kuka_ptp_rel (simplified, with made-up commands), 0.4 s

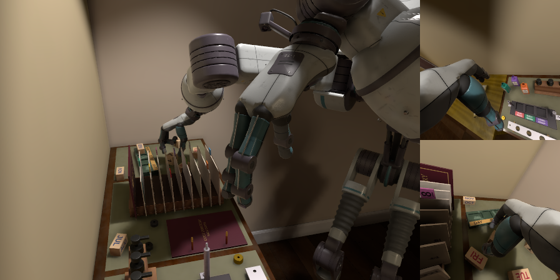R joints 132 16 114 127 141 65 93, 345 -729 76, 20 5 -98, 32 -95 2, 31, tips 21 22 153, 21 94 155, 9 54 93. L joints 113 12 -51 93 45 -112 57, 783 -78 432, 0 -1 -100, -100 0 0, 119, tips 21 14 152, 30 -130 154, 6 -130 154. Torso joints 403. Base. Camera 1128 101 650, -71 -57 -42, -63 78 0

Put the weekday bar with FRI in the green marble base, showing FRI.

R: PTP_REL {A1 0.97, A2 -3.50, A3 4.69, A4 6.53, A5 7.70, A6 -2.98, A7 3.51}
R: GRIP(31.4)
L: PTP_REL {A1 0.01, A2 -0.05, A3 -0.03, A4 -0.06, A5 -0.02, A6 0.01, A7 0.00}
